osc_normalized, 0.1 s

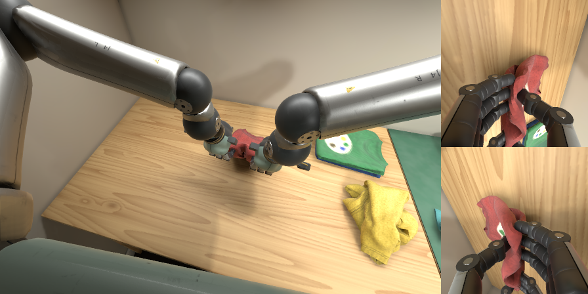R 480 -57 119, 49 7 -87, -87 17 -47, 5, tips 0 -11 144, 23 9 146, 0 12 147, -23 10 145. L 506 58 120, 46 -18 -87, 85 -18 49, 6, tips 0 12 144, 23 -8 145, 0 -12 146, -23 -10 146. Base. Head 10 52. Camera 129 13 599, 60 11 -79, 17 -99 0

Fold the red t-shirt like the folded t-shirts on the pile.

[0.031, -0.006, 0.073, 0.012, 0.013, 0.000, 1.00, 0.000, 0.000, 0.000, 0.000, 0.000, 0.000, 0.000, 0.000, 0.000, 0.000, 0.000, 0.000, 0.032, -0.007, 0.069, -0.007, 0.011, 0.014, 1.00, 0.000, 0.000, 0.000, 0.000, 0.000, 0.000, 0.000, 0.000, 0.000, 0.000, 0.009, 0.002, 0.000, 0.000, 0.000, 0.000, 0.000]
